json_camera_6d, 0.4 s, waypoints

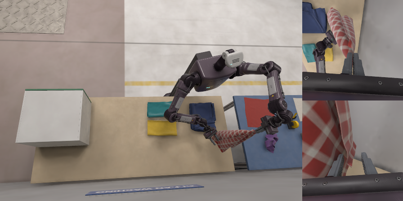R 572 366 1622, 57 82 0, -79 54 -29, 40. L 705 203 1227, -30 53 80, 6 84 -54, 2. Base. Camera 2686, 10 -33 -94
{"right": {"position": [0.572, 0.366, 1.622], "rotation": [0.235, -0.162, -0.958, -0.791, 0.542, -0.285], "gripper": 0.040}, "left": {"position": [0.705, 0.203, 1.227], "rotation": [0.954, 0.113, 0.279, 0.057, 0.841, -0.538], "gripper": 0.002}, "base": [0.000, 0.000, 0.000]}

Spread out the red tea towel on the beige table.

{"right": {"position": [0.572, 0.365, 1.622], "rotation": [0.235, -0.163, -0.958, -0.791, 0.542, -0.286], "gripper": 0.040}, "left": {"position": [0.705, 0.203, 1.227], "rotation": [0.954, 0.114, 0.278, 0.056, 0.841, -0.538], "gripper": 0.000}, "base": [0.000, 0.000, 0.000]}
